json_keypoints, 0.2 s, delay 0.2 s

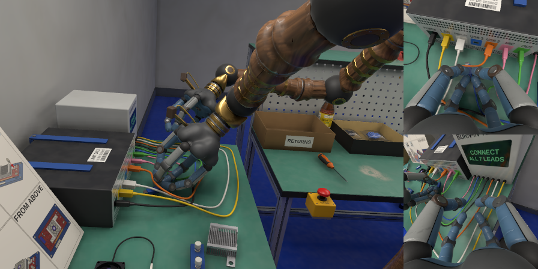R 672 -433 59, 63 54 -56, -18 -59 -78, 36, tips 0 -28 179, 28 0 179, 0 27 179, -27 0 179. L 722 -187 34, 66 7 -74, 60 -64 47, 12, tips 0 16 179, 17 -1 179, 0 -15 178, -16 -2 180. Camera 745 492 454, -15 -91 -39, -99 13 8
{"right": {"points": [597.0, -498.1, 126.5, 677.2, -416.3, 81.3, 666.9, -449.3, 37.6], "thumb": [0.0, -27.9, 179.1], "index": [27.5, 0.0, 179.0], "middle": [0.0, 27.5, 179.0], "ring": [-27.5, 0.0, 178.9]}, "left": {"points": [642.4, -195.5, 122.8, 731.7, -196.8, 41.0, 712.6, -176.5, 26.0], "thumb": [0.0, 15.9, 179.0], "index": [17.1, -1.1, 179.1], "middle": [-0.2, -15.4, 178.5], "ring": [-16.4, -2.3, 179.7]}}

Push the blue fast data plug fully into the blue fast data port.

{"right": {"points": [596.8, -498.1, 126.5, 677.1, -416.3, 81.4, 666.8, -449.4, 37.6], "thumb": [0.0, -27.8, 179.1], "index": [27.9, 0.0, 179.1], "middle": [0.0, 27.9, 179.1], "ring": [-27.8, 0.0, 179.1]}, "left": {"points": [628.4, -197.2, 146.6, 718.2, -202.7, 65.7, 700.3, -181.3, 50.5], "index": [19.5, -0.4, 180.3], "middle": [-0.2, -15.5, 178.5], "ring": [-16.1, -0.9, 178.7]}}
